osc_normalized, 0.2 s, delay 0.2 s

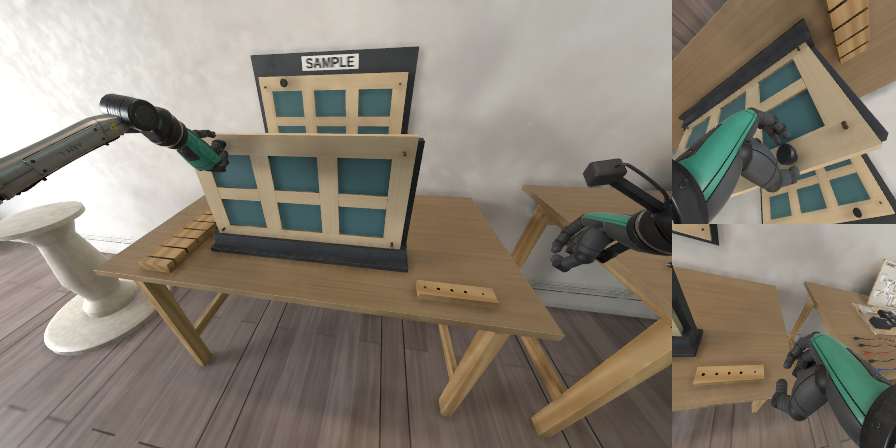R 533 -311 982, 17 27 -95, 88 -47 2, 8, tips 18 30 106, 18 63 108, 7 43 74, -10 40 66, -21 39 60. L 717 440 1119, 100 3 -2, 1 14 99, 43, tips 15 -17 124, 24 -75 126, 6 -75 125, -10 -41 60, -22 -40 54. Base. Head 10 24. Camera 168 16 1272, 82 16 -56, 17 -98 -3

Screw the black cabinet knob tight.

[0.000, 0.000, 0.000, 0.000, 0.000, 0.000, 0.82, 0.000, 0.000, 0.000, 0.000, 0.000, 0.000, 0.000, 0.000, 0.000, 0.000, 0.000, 0.000, 0.000, 0.000, 0.000, 0.002, 0.000, 0.002, -0.635, -0.007, -0.002, 0.12, 0.000, -0.006, -0.001, -0.006, 0.001, 0.000, 0.000, 0.000, 0.000, 0.001, -0.001, 0.006, -0.002, 0.003, 0.015, 0.000, 0.000, 0.000, 0.000, 0.000]
